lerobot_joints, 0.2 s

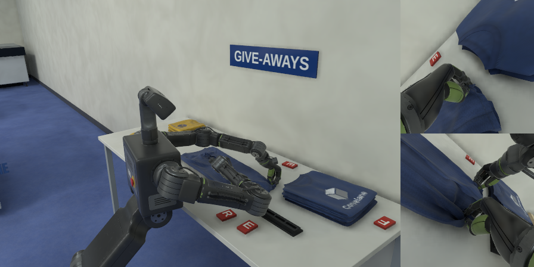R joints 69 17 -85 114 30 -93 83, 438 33 19, 6 1 -100, 99 14 7, 0, tips 14 53 118, 25 59 125, 3 59 125, -13 54 122, -28 56 109. L joints 82 12 -89 64 54 -71 67, 634 42 16, -9 -3 -100, -99 -14 9, 0, tips 12 -50 119, 23 -57 125, 5 -61 126, -13 -54 122, -28 -56 109. Torso joints 331. Base. Camera -242 -1194 828, 35 87 -34, 92 -38 -3
{"right_j1.pos": 69.2, "right_j2.pos": 16.7, "right_j3.pos": -85.2, "right_j4.pos": 113.8, "right_j5.pos": 30.4, "right_j6.pos": -92.8, "right_j7.pos": 83.4, "right_grip.pos": 0, "right_thumb_x.pos": 13.7, "right_thumb_y.pos": 52.9, "right_thumb_z.pos": 118.2, "right_index_x.pos": 24.6, "right_index_y.pos": 59.4, "right_index_z.pos": 125.0, "right_middle_x.pos": 3.3, "right_middle_y.pos": 59.3, "right_middle_z.pos": 125.2, "right_ring_x.pos": -12.9, "right_ring_y.pos": 54.0, "right_ring_z.pos": 122.1, "right_little_x.pos": -27.7, "right_little_y.pos": 55.6, "right_little_z.pos": 109.2, "left_j1.pos": 81.7, "left_j2.pos": 12.2, "left_j3.pos": -88.9, "left_j4.pos": 64.4, "left_j5.pos": 54.2, "left_j6.pos": -70.8, "left_j7.pos": 66.9, "left_grip.pos": 0, "left_thumb_x.pos": 11.6, "left_thumb_y.pos": -50.0, "left_thumb_z.pos": 119.1, "left_index_x.pos": 22.5, "left_index_y.pos": -57.2, "left_index_z.pos": 124.9, "left_middle_x.pos": 4.6, "left_middle_y.pos": -61.1, "left_middle_z.pos": 125.6, "left_ring_x.pos": -12.7, "left_ring_y.pos": -53.9, "left_ring_z.pos": 121.9, "left_little_x.pos": -27.9, "left_little_y.pos": -55.6, "left_little_z.pos": 109.2, "t1.pos": 330.7, "forward.pos": 0.0, "left.pos": 0.0, "turn_left.pos": 0.0}

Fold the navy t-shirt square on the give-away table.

{"right_j1.pos": 69.7, "right_j2.pos": 16.5, "right_j3.pos": -84.7, "right_j4.pos": 114.1, "right_j5.pos": 31.4, "right_j6.pos": -93.7, "right_j7.pos": 83.1, "right_grip.pos": 0, "right_thumb_x.pos": 20.3, "right_thumb_y.pos": 78.5, "right_thumb_z.pos": 100.9, "right_index_x.pos": 19.3, "right_index_y.pos": 35.4, "right_index_z.pos": 113.9, "right_middle_x.pos": 4.5, "right_middle_y.pos": 45.7, "right_middle_z.pos": 119.1, "right_ring_x.pos": -12.9, "right_ring_y.pos": 54.2, "right_ring_z.pos": 122.0, "right_little_x.pos": -27.6, "right_little_y.pos": 55.6, "right_little_z.pos": 109.2, "left_j1.pos": 82.2, "left_j2.pos": 12.5, "left_j3.pos": -88.4, "left_j4.pos": 64.9, "left_j5.pos": 54.6, "left_j6.pos": -71.4, "left_j7.pos": 66.6, "left_grip.pos": 0, "left_thumb_x.pos": 20.5, "left_thumb_y.pos": -78.1, "left_thumb_z.pos": 100.7, "left_index_x.pos": 19.4, "left_index_y.pos": -34.7, "left_index_z.pos": 113.9, "left_middle_x.pos": 5.0, "left_middle_y.pos": -46.0, "left_middle_z.pos": 118.5, "left_ring_x.pos": -12.6, "left_ring_y.pos": -54.3, "left_ring_z.pos": 121.6, "left_little_x.pos": -27.8, "left_little_y.pos": -56.0, "left_little_z.pos": 109.2, "t1.pos": 330.6, "forward.pos": 0.0, "left.pos": -0.1, "turn_left.pos": 0.0}
